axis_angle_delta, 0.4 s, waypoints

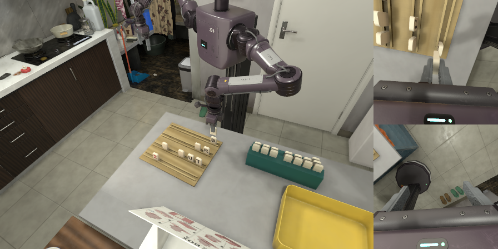R 354 -371 389, 0 0 -100, 0 -100 0, 110. L 314 278 140, 0 0 -100, -85 -52 0, 11. Base. Camera 826 894 943, -36 -63 -69, -83 55 -6

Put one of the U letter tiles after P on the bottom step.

right position: -0.2 0.1 0.0; rotation: -0.53 -0.85 0.01 0.1
left position: -4.5 11.3 4.0; rotation: 0.00 0.00 1.00 34.3; gripper: 0.0
base: 0.0 0.0 0.0
